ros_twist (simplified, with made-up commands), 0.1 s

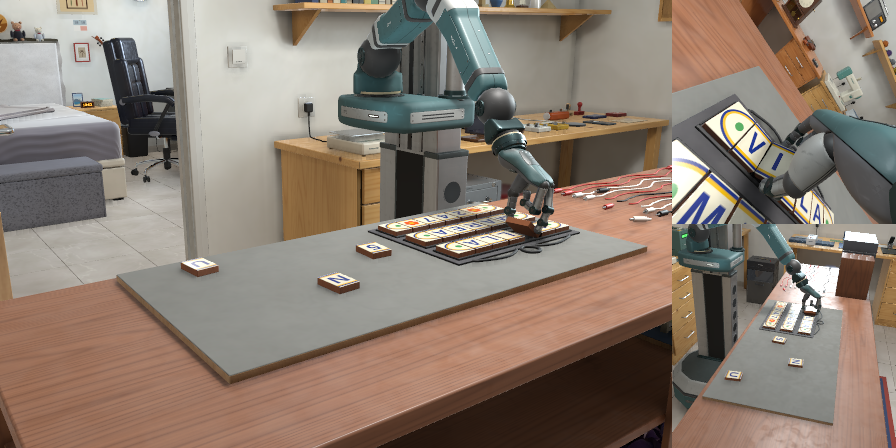R 218 676 43, 20 1 -98, -3 100 0, 35, tips 16 11 125, 14 77 125, 7 45 64. Base. Camera 1181 1505 384, -52 -81 -27, -84 55 -1

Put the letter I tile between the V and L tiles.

twist: {linear: {x: 0.009, y: 0.000, z: -0.013}, angular: {x: 0.00, y: 0.00, z: 0.00}}
gripper: {position: 0.020}
thumb: {thumb_x: 0.000, thumb_y: 0.000, thumb_z: 0.000}
index: {index_x: 0.000, index_y: 0.000, index_z: 0.000}
middle: {middle_x: 0.000, middle_y: 0.000, middle_z: 0.000}
cmd_vel: {linear: {x: 0.000, y: 0.000}, angular: {z: 0.00}}
